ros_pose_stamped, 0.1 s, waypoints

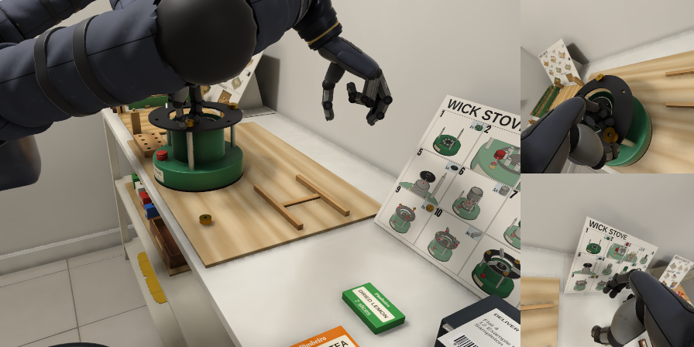R 610 -330 261, 0 1 -100, 77 -64 0, 56, tips 15 11 124, 24 82 125, 6 82 126, -10 40 66, -21 39 60. L 440 -4 183, 2 -2 -100, -82 -58 0, 29, tips 15 -25 124, 24 -68 125, 6 -68 125, -10 -40 66, -21 -39 60. Base. Camera 103 -832 479, 49 76 -43, 85 -53 2
right_pose: {position: {x: 0.6102, y: -0.3299, z: 0.2607}, orientation: {x: -0.904, y: -0.427, z: -0.003, w: 0.004}}
right_gripper: {position: 0.0558}
right_thumb: {thumb_x: 0.0150, thumb_y: 0.0112, thumb_z: 0.1243}
right_index: {index_x: 0.0237, index_y: 0.0819, index_z: 0.1253}
right_middle: {middle_x: 0.0061, middle_y: 0.0822, middle_z: 0.1255}
right_ring: {ring_x: -0.0097, ring_y: 0.0404, ring_z: 0.0662}
right_little: {little_x: -0.0211, little_y: 0.0387, little_z: 0.0597}
left_pose: {position: {x: 0.4401, y: -0.0037, z: 0.1828}, orientation: {x: 0.888, y: -0.460, z: 0.011, w: 0.003}}
left_gripper: {position: 0.0286}
left_thumb: {thumb_x: 0.0152, thumb_y: -0.0248, thumb_z: 0.1241}
left_index: {index_x: 0.0240, index_y: -0.0684, index_z: 0.1253}
left_middle: {middle_x: 0.0059, middle_y: -0.0685, middle_z: 0.1249}
left_ring: {ring_x: -0.0102, ring_y: -0.0404, ring_z: 0.0656}
left_little: {little_x: -0.0211, little_y: -0.0393, little_z: 0.0597}
base: {forward: 0.0000, left: 0.0000, turn_left: 0.000}

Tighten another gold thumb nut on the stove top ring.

right_pose: {position: {x: 0.6099, y: -0.3297, z: 0.2613}, orientation: {x: -0.906, y: -0.423, z: -0.004, w: 0.002}}
right_thumb: {thumb_x: 0.0150, thumb_y: 0.0110, thumb_z: 0.1243}
right_index: {index_x: 0.0236, index_y: 0.0821, index_z: 0.1253}
right_middle: {middle_x: 0.0060, middle_y: 0.0823, middle_z: 0.1255}
right_little: {little_x: -0.0208, little_y: 0.0386, little_z: 0.0598}
left_pose: {position: {x: 0.4393, y: -0.0040, z: 0.1828}, orientation: {x: 0.984, y: -0.175, z: 0.009, w: -0.004}}
left_gripper: {position: 0.0290}
left_thumb: {thumb_x: 0.0153, thumb_y: -0.0246, thumb_z: 0.1241}
left_index: {index_x: 0.0240, index_y: -0.0687, index_z: 0.1253}
left_middle: {middle_x: 0.0058, middle_y: -0.0681, middle_z: 0.1248}
left_ring: {ring_x: -0.0103, ring_y: -0.0403, ring_z: 0.0655}
left_little: {little_x: -0.0216, little_y: -0.0391, little_z: 0.0589}
